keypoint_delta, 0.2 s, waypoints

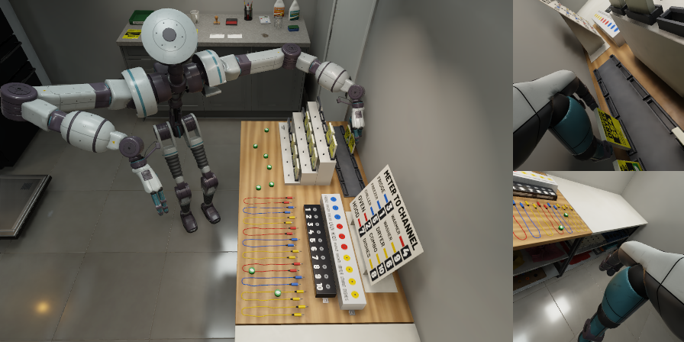R -408 1096 852, 0 100 0, 50 0 -86, 119, tips 21 -14 152, 30 130 154, 6 130 155. L 588 1213 1411, 14 99 -1, -5 2 100, 44, tips 21 -13 153, 22 -101 154, 9 -54 80. Base. Camera 2194, 1 73 68, 100 -1 0

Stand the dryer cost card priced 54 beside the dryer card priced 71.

R499500500500500501500500501 L471457500501500485499501515t501480498i502521498m500499499 B500500500
